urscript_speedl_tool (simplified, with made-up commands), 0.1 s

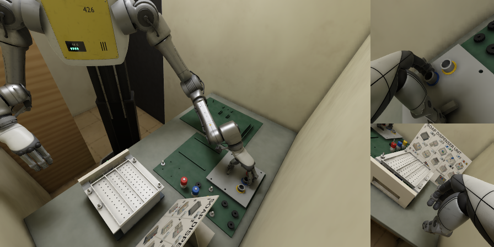R -476 538 365, 7 100 -5, 81 -9 -58, 33, tips 15 26 135, 25 75 135, 6 76 135, -11 76 131. L 300 712 439, 2 100 -2, -76 3 65, 94, tips 10 4 134, 27 -106 135, 6 -106 135, -11 -44 67. Base. Camera 752, 4 67 74, 100 -6 0

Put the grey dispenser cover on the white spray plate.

right: speedl(in_tool([0.000, 0.000, 0.000, 0.00, 0.00, 0.00]), a=5)
right: rq_move(173)
right: set_thumb([0.000, 0.000, 0.000])
right: set_index([0.000, 0.000, 0.000])
right: set_middle([0.000, 0.000, 0.000])
right: set_ring([0.000, 0.000, 0.000])
left: speedl(in_tool([0.007, 0.020, -0.185, 0.00, 0.00, 0.00]), a=5)
left: rq_move(60)
left: set_thumb([0.000, 0.000, 0.000])
left: set_index([0.000, 0.000, 0.000])
left: set_middle([0.010, 0.005, 0.002])
left: set_ring([0.000, 0.000, -0.018])
set_base([0.000, 0.000, 0.00])
